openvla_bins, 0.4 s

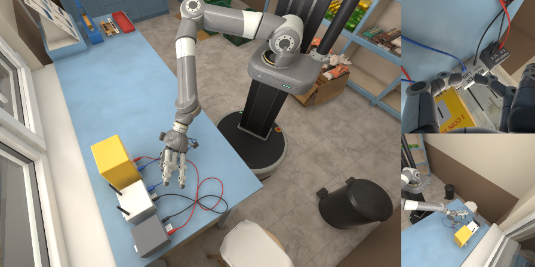R -143 153 773, -35 93 8, 41 23 -88, 22, tips 0 -23 158, 30 123 159, 0 21 160, -30 124 158. Camera 1561, 0 -55 -84

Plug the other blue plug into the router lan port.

154 95 109 129 128 129 37 128 128 128 128 128 128 128 128 128 128 128 128
